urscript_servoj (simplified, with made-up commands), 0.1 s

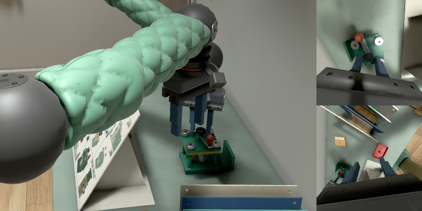R joints 100 37 -99 101 -83 85 113, 789 -111 311, 0 0 -100, -77 -64 0, 58. L joints 90 37 -107 87 91 -73 121, 872 198 119, 0 0 -100, -95 32 0, 33. Torso joints 741. Camera 646 -1041 845, 8 88 -46, 100 -7 2
right: servoj([1.7383, 0.6487, -1.7229, 1.7671, -1.4554, 1.4909, 1.9768])
right: rq_move(119)
left: servoj([1.5715, 0.6441, -1.8653, 1.5160, 1.5812, -1.2737, 2.1153])
left: rq_move(179)
set_torso([0.741])

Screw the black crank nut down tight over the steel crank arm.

right: servoj([1.7392, 0.6489, -1.7223, 1.7673, -1.4547, 1.4918, 1.9769])
left: servoj([1.5712, 0.6463, -1.8624, 1.5209, 1.5728, -1.2728, 2.5773])
